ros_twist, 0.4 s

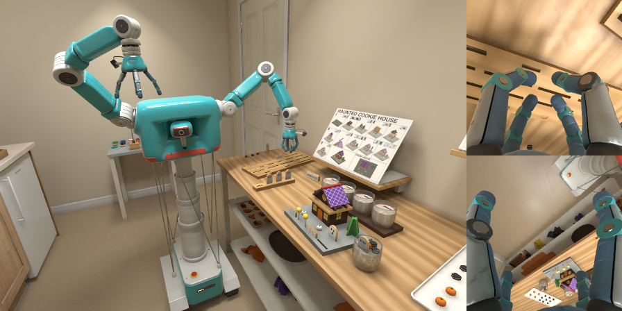R 371 -195 531, 0 0 -100, 0 100 0, 126, tips 0 -73 123, 72 0 123, 0 72 123, -72 0 123. L 214 590 136, 1 0 -100, 96 -29 1, 28, tips 0 21 123, 21 0 123, 0 -21 123, -20 0 123. Base. Camera 1337 -236 598, -87 36 -33, 40 92 -5

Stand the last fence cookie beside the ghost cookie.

right_twist: {linear: {x: 0.000, y: 0.000, z: 0.000}, angular: {x: 0.00, y: 0.00, z: 0.00}}
right_gripper: {position: 0.126}
right_thumb: {thumb_x: 0.000, thumb_y: 0.000, thumb_z: 0.000}
right_index: {index_x: 0.000, index_y: 0.000, index_z: 0.000}
right_middle: {middle_x: 0.000, middle_y: 0.000, middle_z: 0.000}
right_ring: {ring_x: 0.000, ring_y: 0.000, ring_z: 0.000}
left_twist: {linear: {x: -0.233, y: 0.069, z: -0.013}, angular: {x: 0.02, y: 0.01, z: -0.52}}
left_gripper: {position: 0.028}
left_thumb: {thumb_x: 0.000, thumb_y: 0.000, thumb_z: 0.000}
left_index: {index_x: 0.000, index_y: 0.000, index_z: 0.000}
left_middle: {middle_x: 0.000, middle_y: 0.000, middle_z: 0.000}
left_ring: {ring_x: 0.000, ring_y: 0.000, ring_z: 0.000}
cmd_vel: {linear: {x: 0.000, y: 0.000}, angular: {z: 0.000}}
